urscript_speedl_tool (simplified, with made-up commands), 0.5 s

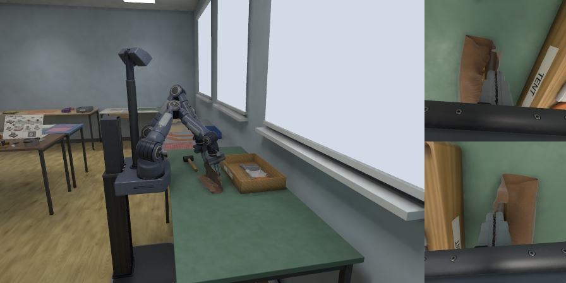R 39 574 1475, 22 97 9, -89 24 -40, 2. L -48 557 1662, 21 97 10, 89 -24 40, 2. Base. Camera 688, 0 25 97, 100 0 0

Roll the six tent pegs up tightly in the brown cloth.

right: speedl(in_tool([0.000, 0.004, -0.006, 0.02, -0.01, 0.00]), a=5)
right: rq_move(255)
left: speedl(in_tool([0.000, -0.006, -0.009, -0.02, -0.01, 0.00]), a=5)
left: rq_move(250)
set_base([0.000, 0.000, 0.000])
